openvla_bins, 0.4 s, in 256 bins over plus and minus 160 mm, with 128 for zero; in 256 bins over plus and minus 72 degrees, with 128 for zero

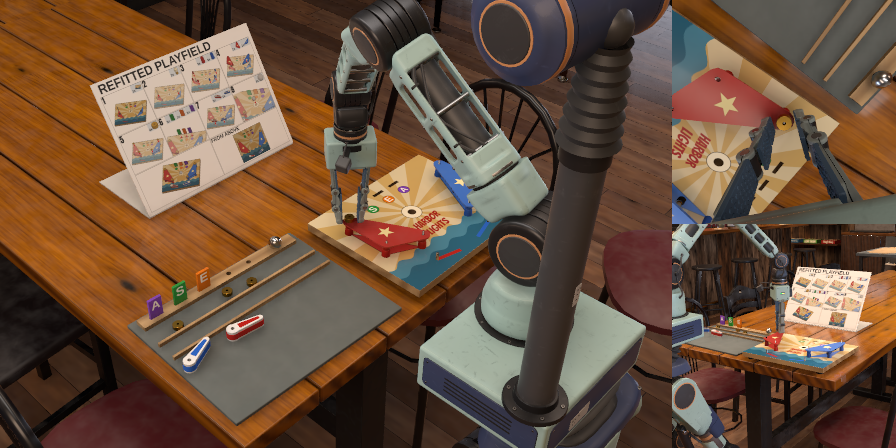R 27 -25 1779, 0 79 61, -100 6 -7, 30. Base. Camera 1154, 0 -79 -61

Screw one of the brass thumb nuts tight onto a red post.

128 128 128 128 59 75 55 128 128 128
